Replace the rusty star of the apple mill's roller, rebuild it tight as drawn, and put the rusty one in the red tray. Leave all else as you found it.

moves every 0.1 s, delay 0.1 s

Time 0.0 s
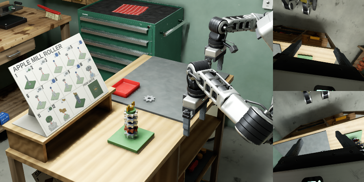C529 R579691620500600500443500418110e640648656 L548698531500600500443500418110e577652466

hold
B501500504
B504500514
B509500528
B514501542
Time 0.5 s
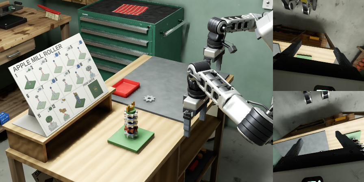C529 R577691618500600500446500416110e638648656 L548698529500600500446500416110e578652465

L499500499 B517501554
R499500499 B519501563
L501500499 B521501569
B523501573
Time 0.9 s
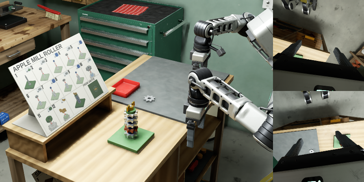C529 R561691607500600500461500408110e617648656 L547698514500600500461500408110e587653458

B523502574
B523502572
R500500499 L500500499 B521501567
B518501559
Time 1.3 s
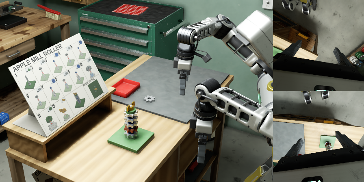C529 R543691589500600500482500402110e587648649 L550698496500600500482500402110e602653449

B515501549
L500500500 B511501537
R500500501 B507500524
L500500501
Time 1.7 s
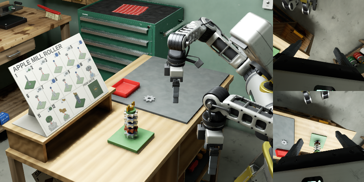C529 R534691576500600500495500400110e568648640 L554698485500600500495500400110e613653445

R501500502 L500499502
hold
hold
hold
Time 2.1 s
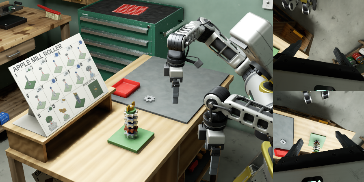C529 R534691576500600500496500400110e566648640 L554698485500600500496500400110e614652445

R488503504500503500462 L505506499504494495500
R475507510500507500500 L510512499509487489500
R463512514500511500500 L513516499513481484500
R454514518500513500500 L516517499515478482500
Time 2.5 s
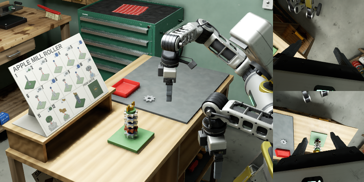C529 R527693579500600500489500401072e565650640 L557701485510599510509509401110e614655444

R450514519500514500500 L517518499516477482500
R449514519500515500500 L516518498515477481500
R451514518500514501500 L514517498515478481500e507533489
R454513517500513501500 L512516500514480482470e512515495
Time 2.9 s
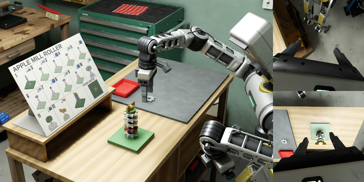C529 R508699586501600500470500404072e559656635 L563708484526590535542522412110e615668438

R463511514501511501500 L510516503513481484500
R473508511501508501500 L506516505512482485500
R484504506500504501500 L495515514509486489500
L483514523505492493500
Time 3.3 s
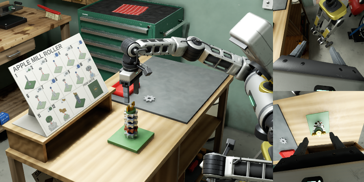C529 R491704593500600500455500411072e555663624 L567715486532571563573524436080e620671437

L478511526503496495500
L478507524503496497500e467582500
L479504522503496498500e468568509
L476503526503496497500
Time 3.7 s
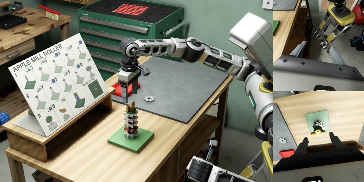C529 R490704593500600500454500411072e554664623 L558719496532565569579522443080e609696435

L470506533503495495500
L465506538504494495500
L464506540505494495500
L464506540505494495500
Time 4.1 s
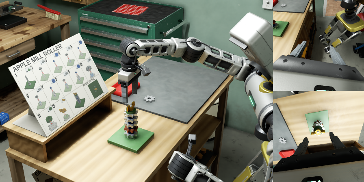C529 R490704593500600500454500411072e554664623 L545722511531559575585519450080e592715444

L463506540505494495500
L463506540504493495500
L463507539504493495500
L463507539505493495500
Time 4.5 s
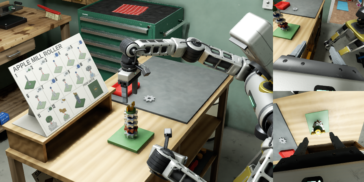C529 R490704593500600500454500411072e554664623 L529724528529551581590515459080e576722456

L462507539505493495500
L462507539505493495500
L462507538505493495500
L462507538504493495500
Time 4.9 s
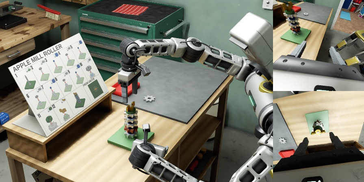C529 R490704593500600500454500411072e554664623 L513727545526543587594509468080e564725471

L462507538504493495500
L463507538505493495500
L463507537505493495500
L466507533504493496500
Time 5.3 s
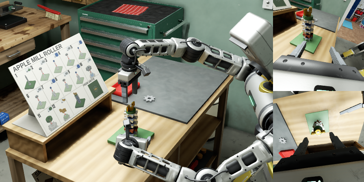C529 R490704593500600500454500411072e554664623 L497729562521535591597503476080e554722489

L473506524503494498500
L483504514502496499500
L491502505
hold
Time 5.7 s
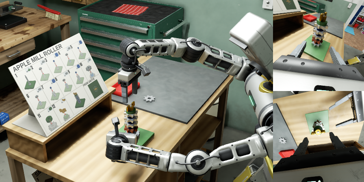C529 R490704593500600500454500411072e554664623 L487731572517531594598500482080e549715504

L499501499
hold
R500506500500502500500
R501519500500505500500
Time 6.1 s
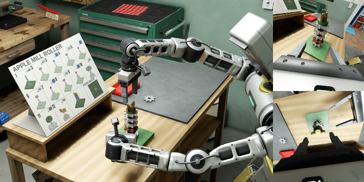C529 R490704593500600500454500411072e554664623 L487731572516531594598500483080e548714505

R501528501500506500500
R501528501
R501521500500502500500
L500500500
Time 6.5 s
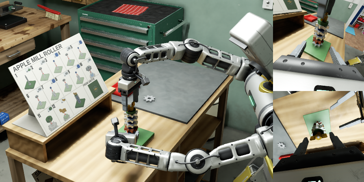C529 R491714593500600500449500414072e554667627 L487731571516531594599500483080e549715505

R500502500
hold
R500500500500500500493
hold
hold
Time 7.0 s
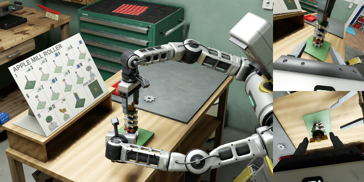C529 R491716593500600500448500415072e553668628 L487731571516531594599500483080e548715505

hold
R500500500500500500479
hold
hold
